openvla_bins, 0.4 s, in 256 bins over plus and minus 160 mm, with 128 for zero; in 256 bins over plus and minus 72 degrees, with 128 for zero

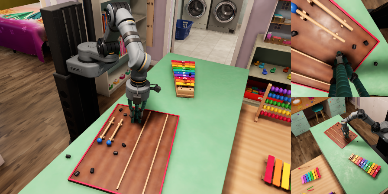R -43 101 963, -7 80 60, -86 -36 37, 21. Base. Camera 665, 2 -81 -58

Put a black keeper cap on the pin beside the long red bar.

128 128 128 128 128 128 17 128 128 128
